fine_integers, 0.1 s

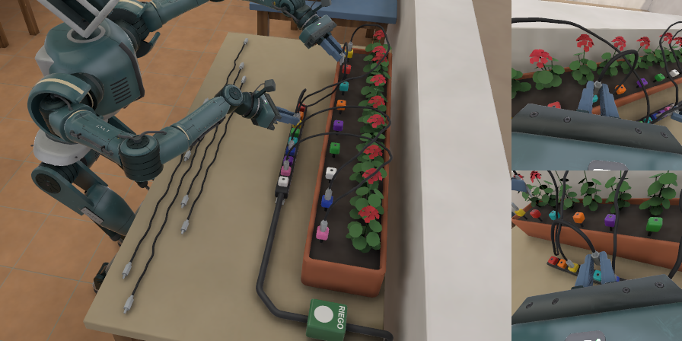R 609 -15 136, 76 41 -49, 48 -88 1, 13. L 710 213 213, 77 -42 -48, -48 -88 -1, 13. Base. Camera 735 -1097 1000, -15 70 -70, 98 21 0
60933,-1460,13565,-24425,-6369,-14268,1333,71007,21326,21345,24354,-6296,14389,1333,0,0,0

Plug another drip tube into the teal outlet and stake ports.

60675,-914,10436,-24203,-6098,-14531,0,72662,20843,18730,24207,-6027,14577,32,-17,3,-1
